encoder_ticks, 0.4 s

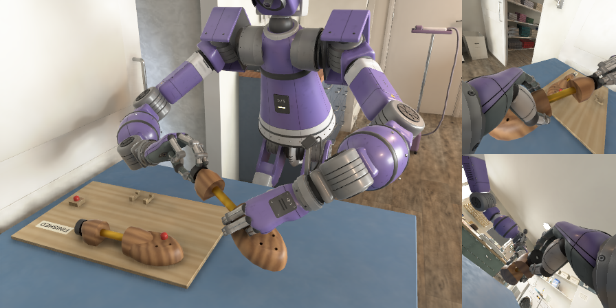R joints 71 36 -58 80 -9 47 56, 555 0 194, 34 87 -36, -10 41 91, 32, tips 15 21 124, 24 68 125, 6 68 125, -11 42 56. L joints 84 37 -50 61 108 -65 -5, 609 140 141, -32 -64 -69, -90 43 3, 55, tips 15 -11 124, 24 -80 125, 6 -82 126, -10 -43 55. Torso joints 441. Base. Camera 1166 415 559, -80 -43 -41, -47 88 -1
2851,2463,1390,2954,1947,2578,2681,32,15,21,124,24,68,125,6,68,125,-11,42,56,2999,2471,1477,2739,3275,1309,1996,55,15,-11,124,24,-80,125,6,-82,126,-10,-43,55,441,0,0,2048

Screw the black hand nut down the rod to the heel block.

2668,2477,1514,3205,2171,2127,2831,17,17,42,120,23,59,123,6,57,122,-11,42,56,2999,2471,1479,2738,3278,1307,1994,41,22,-68,102,20,-48,117,6,-55,117,-10,-43,55,441,0,0,2048
